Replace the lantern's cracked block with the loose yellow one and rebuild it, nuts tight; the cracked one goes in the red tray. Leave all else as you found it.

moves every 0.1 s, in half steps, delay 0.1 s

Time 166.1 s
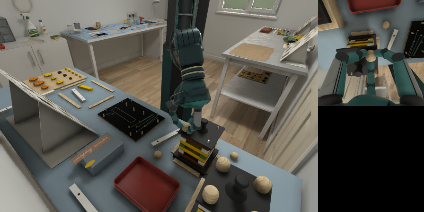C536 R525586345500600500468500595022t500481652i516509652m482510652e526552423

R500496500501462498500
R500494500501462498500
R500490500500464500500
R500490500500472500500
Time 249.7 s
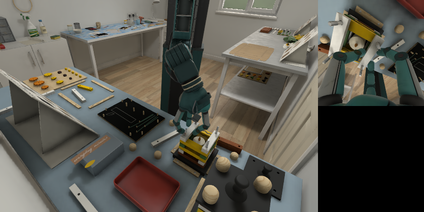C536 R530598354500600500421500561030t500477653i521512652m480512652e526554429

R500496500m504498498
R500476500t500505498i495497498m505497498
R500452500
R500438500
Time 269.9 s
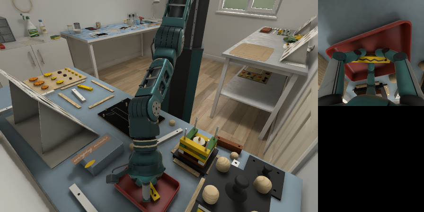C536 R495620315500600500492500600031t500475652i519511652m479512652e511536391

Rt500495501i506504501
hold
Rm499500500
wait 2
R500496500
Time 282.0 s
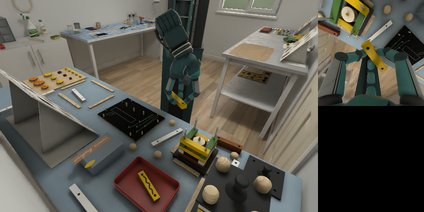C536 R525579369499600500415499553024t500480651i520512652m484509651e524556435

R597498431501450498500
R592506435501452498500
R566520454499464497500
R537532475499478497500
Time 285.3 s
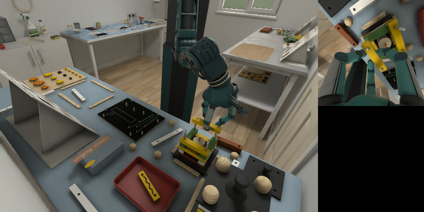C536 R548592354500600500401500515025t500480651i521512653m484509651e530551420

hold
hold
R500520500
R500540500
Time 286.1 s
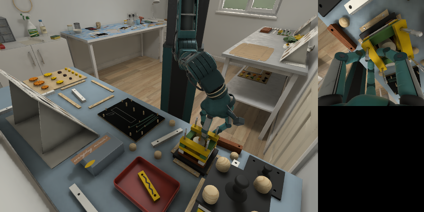C536 R548602354499600500401499515025t500480652i521512653m484509652e530552422

R499500502498500499500
hold
R500502500
hold
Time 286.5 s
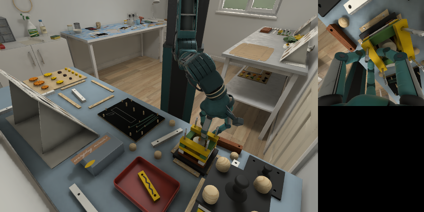C536 R548602354499600499401499515025t500480652i521512653m484509652e530552423

Rt500498500i498499499m498501500
Rt500493501i503502500m493504501
Rt500489501i506503500m489506501
Rt500490501i506504500m490506501
Rt500495500
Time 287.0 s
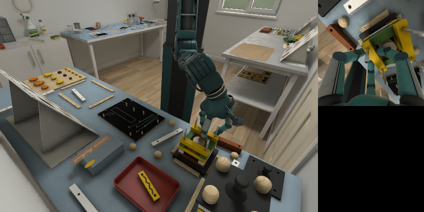C536 R548602354499600499401499515034t500474652i523513653m479512652e530552423

hold
Rm499500500
Ri503501500
hold
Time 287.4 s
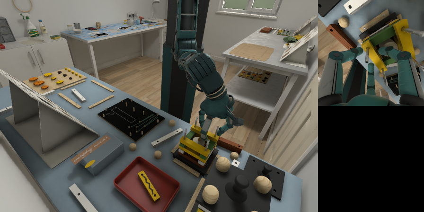C536 R548602354499600499401499515045t500469652i526515652m473516653e530552423

R498496499
R500476500
R500454500
R501442498i499500500
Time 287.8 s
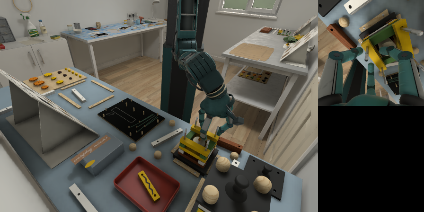C536 R548600354499600499401499515046t500469652i528516652m473516653e530552422

R500440500
R500438500
R502440494502504501500
R511448470502514501500
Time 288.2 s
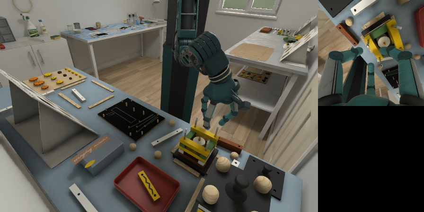C536 R548587354499600499401499515046t500469652i527516652m473516653e530551420

R523466442500524500500
R531500422501532498500
R536534413501534498500
R538560418500534500500
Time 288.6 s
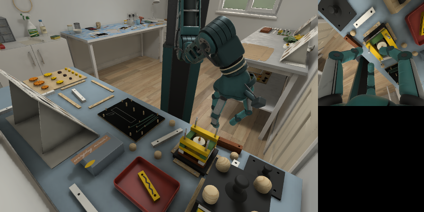C536 R552580343499600500405500531046t500469652i527516652m473516653e532546410

R538576431498534499500
R532588454496534499500
R524592475496532499500
R513580492497524501500
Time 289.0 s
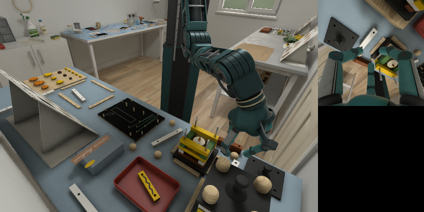C536 R560595328500600501416499554046t500469652i527516652m473516653e536541403

R504558501497516501500
R499532502
R499512502498502499500
hold
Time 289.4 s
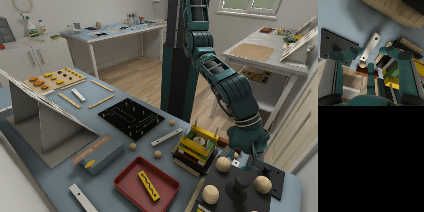C536 R562608327500600501424499565046t500469652i527516652m473516653e538541403

R499502502
hold
hold
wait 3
R501518503
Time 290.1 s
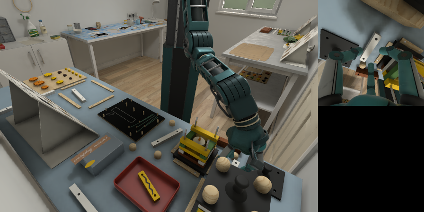C536 R562608327500600500424500565046t500469652i527516652m473516653e538541403

R502536505500502500500
R503542503
R502536501
R500520500
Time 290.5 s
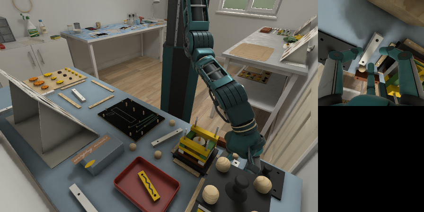C536 R562615328500600500424500565046t500469652i527516652m473516653e538541402

R500506500
hold
hold
R500482500
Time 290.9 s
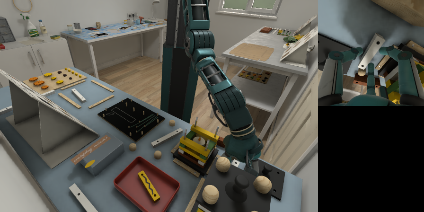C536 R563617328500600500424500565046t500469652i527516652m473516653e538540402

R500464500
R500458500
R500464500
R500480500
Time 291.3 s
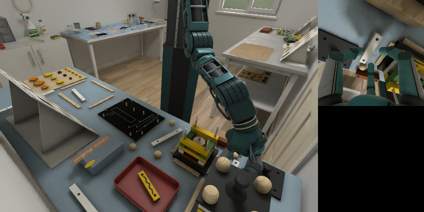C536 R563611328500600500424500565046t500469652i527516652m473516653e538541404

hold
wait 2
R500498500
hold
hold
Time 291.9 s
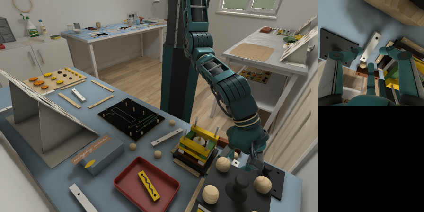C536 R563609328500600500424500565046t500469652i527516652m473516653e538542404

hold
R498518499
R498536499
R500542500
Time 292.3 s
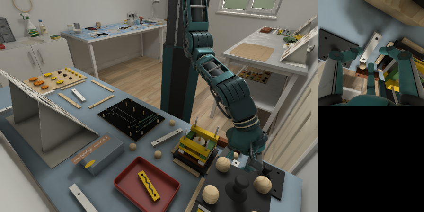C536 R562611328500600500424500565046t500469652i527516652m473516653e538541404

R500536500
R500520500
R500506500
hold
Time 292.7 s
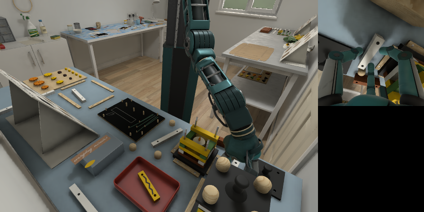C536 R562617328500600500424500565046t500469652i527516652m473516653e538540401

hold
R500482500
R500464500
R500458500
R500464500
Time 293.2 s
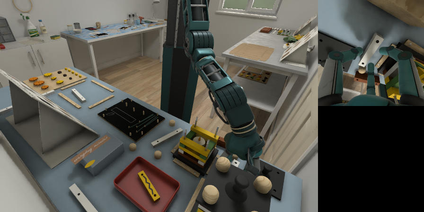C536 R562614328500600500424500565046t500469652i527516652m473516653e538541403

R500478500
hold
hold
hold
hold
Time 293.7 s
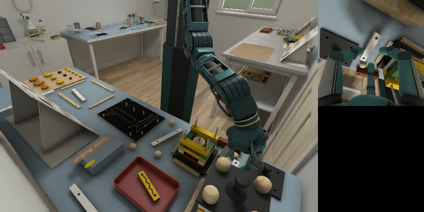C536 R562609328500600500424500565046t500469652i527516652m473516653e538542404

hold
R500518500
R500536500
R500540500
R500536500
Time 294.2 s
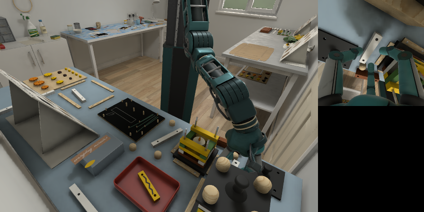C536 R562612328500600500424500565046t500469652i527516652m473516653e538541403

R500522500
hold
hold
hold
hold
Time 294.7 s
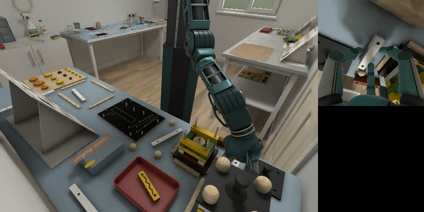C536 R562617328500600500424500565046t500469652i527516652m473516653e538540401

R500482500
R500464500
R500458500
R500464500
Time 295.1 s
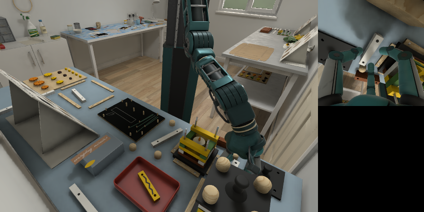C536 R562612328500600500424500565046t500469652i527516652m473516653e538541403

R500478500
hold
hold
hold
R498500499
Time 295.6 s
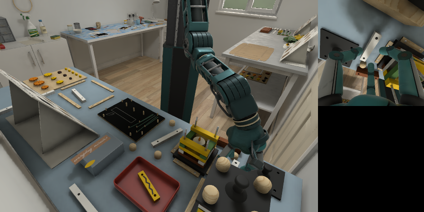C536 R562609328500600500424500565046t500469652i527516652m473516653e538542404

R498500499
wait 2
R500518500
R502536501
R501540503
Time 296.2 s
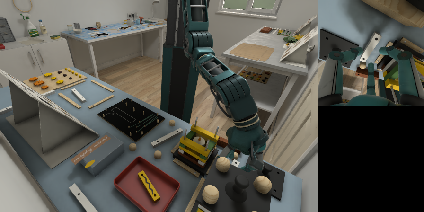C536 R562610328500600500424500565046t500469652i527516652m473516653e538541403

R500536500
R498522499
R500506500
hold
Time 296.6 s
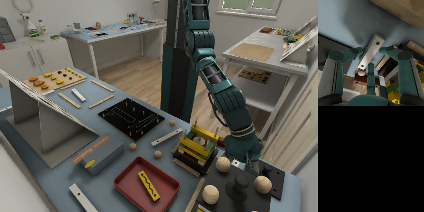C536 R562617328500600500424500565046t500469652i527516652m473516653e538539401

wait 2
Rt500503500i498499500m503498500
Rt500505500i494496500m505497500
Rt500505500i491495500
Rt500505500i496498500m505497500
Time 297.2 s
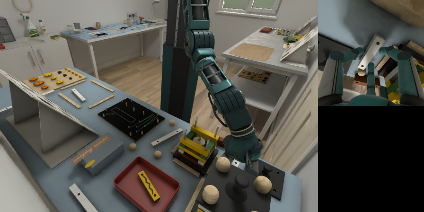C536 R562617328500600500424500565041t500472652i525515652m475515653e538540401

Rt500505500i496498500m505497500
Rt500502500m503498499
Rt500504498i494496498m506496497
hold
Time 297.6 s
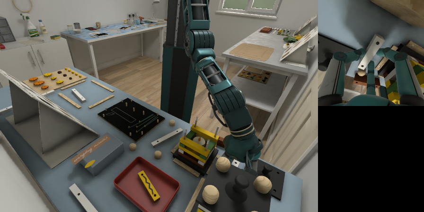C536 R562617328500600500424500565030t500477653i520512652m480512653e538540401

R500496500t500505498i495497498
R500476500i497498499m502499500
R499452497i498499499
R495430492500498500500m501499500
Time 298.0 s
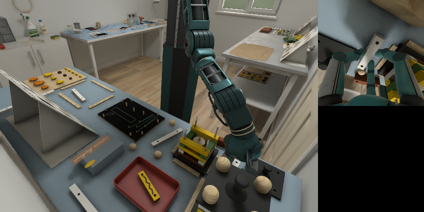C536 R562615328500600500424500565025t500477652i516509651m483510651e538540402

R487418489m501498500
R472408494500496500500
R459402508i499498499m501498499
R452406533502496501500i499498500m501498499
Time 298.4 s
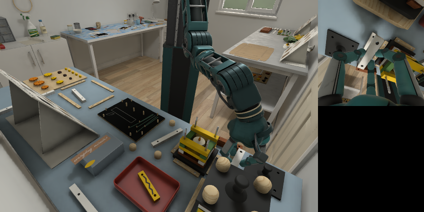C536 R561601326500600500423500564025t500477652i517510651m483510652e536541403

R449420554502496501500i499498500m501497499
R450446567502496501500i499497500m500497500
R458472568i499497499m500497499
R475506544503498499500i499497499m500497499
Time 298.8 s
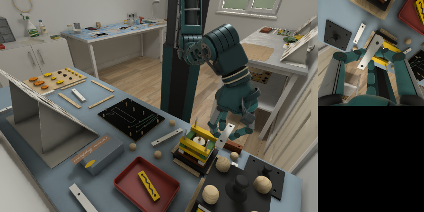C536 R549581336500600499421501562025t500477652i517510652m483510651e532546410

R491528518i499497499m500497499
R499526504i500497499m500497499
Ri500497499m500497500
Ri500497499m500497500
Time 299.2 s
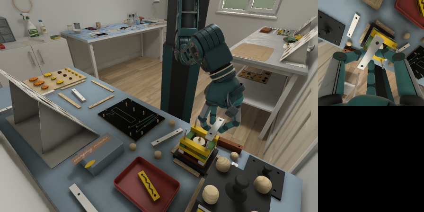C536 R545583343500600500421501561025t500477652i517510652m483510651e530549415

Ri500497499m500497500
Rt500506498i500497499m500497499
Ri500497499m500497499
R500504500501500503500i500497500m500497500
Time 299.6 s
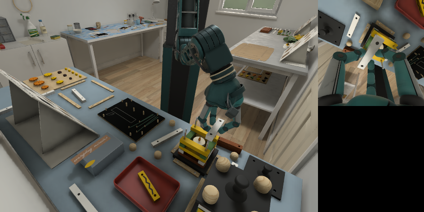C536 R545584342500600500421500561025t500477652i517510651m483510652e530549415

R498508499502500505500t500505498i500497500m500497500
R498512499i500497500m500497500
R500516500i500496499m500497499
R499518502i500496499m500497499
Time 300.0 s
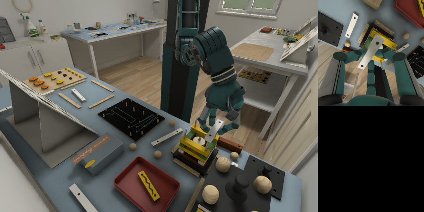C536 R545585342498600501421498561025t500477652i517510651m483510652e530549415

R500518500i500496499m500497499
R500514500i500497500m500497500
Ri500497500m500497500
Ri500497500m500497500
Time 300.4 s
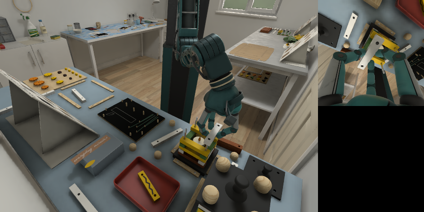C536 R545589342498600501421498561025t500477652i517510651m483510651e530549416

R500500500i500496499m500497499
Ri500496499m500497499
Ri500496499m500497499
R500502500i500497499m500497499
